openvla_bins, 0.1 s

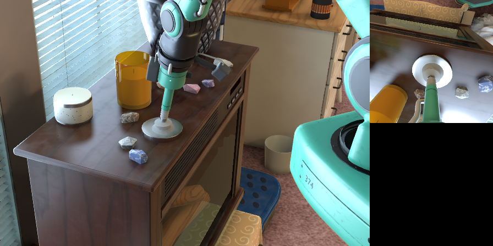R -48 14 1162, -17 73 67, -17 64 -75, 40. Camera 1691, 3 -86 -51

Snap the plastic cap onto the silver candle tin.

128 128 128 128 128 128 0
